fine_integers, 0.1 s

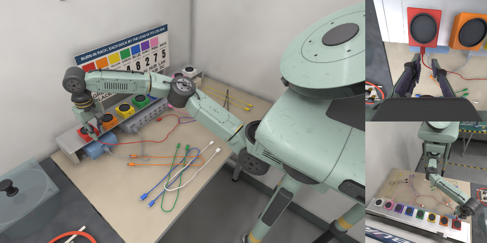R 781 311 987, 1 0 -100, 8 -100 0, 26. Base. Camera 123 525 1582, 49 -56 -67, -76 -66 -1
78130,31086,98719,31367,1202,108,2556,0,0,0

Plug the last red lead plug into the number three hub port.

76712,27076,99319,31279,3395,25,2555,-5,-4,-2
